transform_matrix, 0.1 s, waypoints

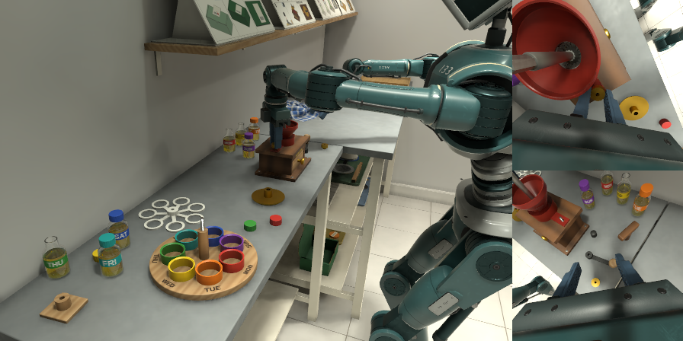R 507 -292 135, 46 46 -76, 71 -71 0, 63. L 557 16 115, 0 -5 -100, -69 73 -3, 24. Base. Camera 167 1106 547, 35 -84 -42, -92 -39 1
right matrix: 0.537 0.707 0.460 0.507 0.536 -0.707 0.461 -0.292 0.651 -0.001 -0.759 0.135; gripper: 0.063
left matrix: -0.728 -0.686 -0.005 0.557 -0.685 0.727 -0.052 0.016 0.039 -0.034 -0.999 0.115; gripper: 0.024
base: 0.000 0.000 0.000

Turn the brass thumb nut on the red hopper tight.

right matrix: 0.543 0.697 0.469 0.507 0.526 -0.717 0.457 -0.291 0.655 -0.002 -0.756 0.136
left matrix: -0.584 -0.812 0.005 0.557 -0.811 0.583 -0.052 0.016 0.039 -0.034 -0.999 0.115; gripper: 0.030
